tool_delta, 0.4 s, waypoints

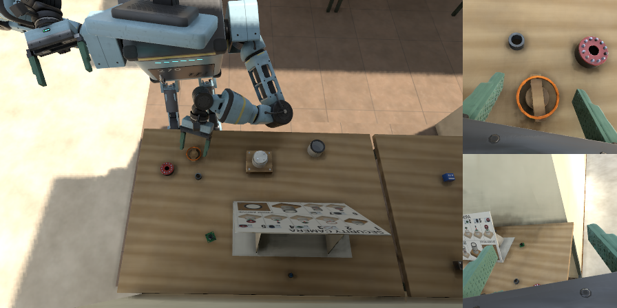R -411 562 473, 33 33 -88, -94 10 -32, 110. L -122 960 448, -19 78 -60, -95 0 31, 84. Base. Camera 1016, 2 91 41, 100 -2 0

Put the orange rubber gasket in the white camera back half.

R500500500 L489503513499499501490 B500500500
